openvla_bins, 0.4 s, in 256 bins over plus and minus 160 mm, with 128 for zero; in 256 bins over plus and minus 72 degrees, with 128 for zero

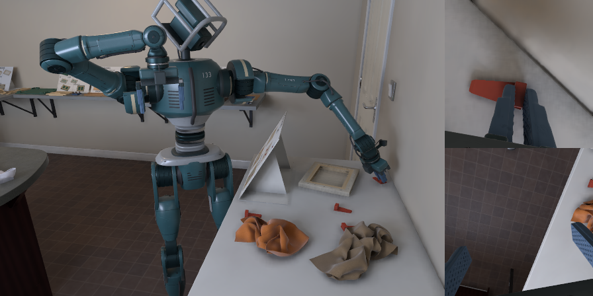R -187 -126 1013, 3 94 35, 97 -12 23, 110. L 675 129 1381, 55 69 46, 31 34 -89, 11. Base. Camera 649, -3 -94 -35

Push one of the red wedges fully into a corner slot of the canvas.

128 128 128 128 128 128 255 127 111 121 128 128 128 1 128 128 128
